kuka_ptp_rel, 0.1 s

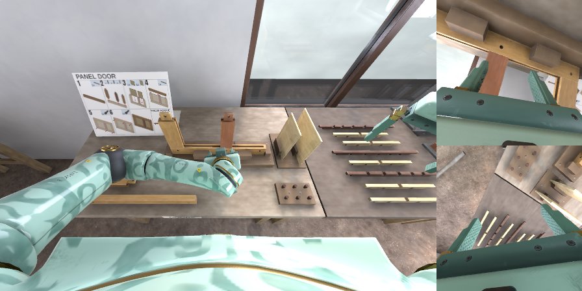R joints 133 94 -112 127 -130 131 -148, 307 -420 327, 0 0 -100, 71 71 0, 110. L joints 58 11 -96 110 46 -125 149, 423 -11 127, 76 2 -65, -11 99 -9, 74. Torso joints 386. Base. Head 0 55. Camera 122 -1 612, 57 0 -82, 0 -100 0

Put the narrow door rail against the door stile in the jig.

R: PTP_REL {A1 0.07, A2 -0.03, A3 0.11, A4 0.00, A5 -0.02, A6 0.19, A7 -0.08}
L: PTP_REL {A1 -1.16, A2 2.54, A3 2.08, A4 2.29, A5 1.06, A6 0.33, A7 1.33}
